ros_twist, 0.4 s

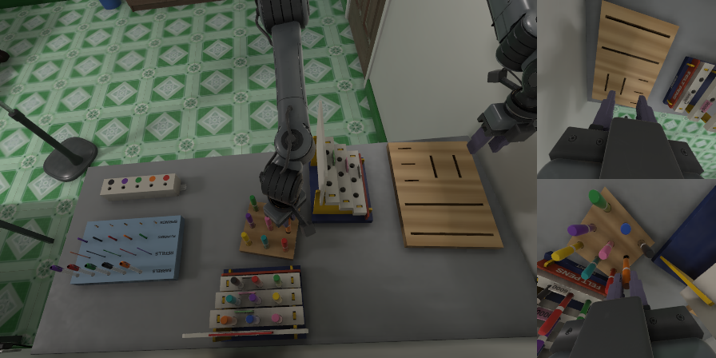R 365 -220 137, 0 1 -100, -67 74 0, 15. L 260 250 253, 0 0 -100, 0 -100 0, 39. Base. Camera 617 -210 838, -47 -7 -88, 3 99 -10

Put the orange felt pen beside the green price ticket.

right_twist: {linear: {x: 0.065, y: 0.099, z: 0.164}, angular: {x: 0.00, y: 0.01, z: 0.57}}
right_gripper: {position: 0.000}
left_twist: {linear: {x: 0.000, y: 0.000, z: 0.000}, angular: {x: 0.00, y: 0.00, z: 0.00}}
left_gripper: {position: 0.039}
cmd_vel: {linear: {x: 0.000, y: 0.000}, angular: {z: 0.000}}
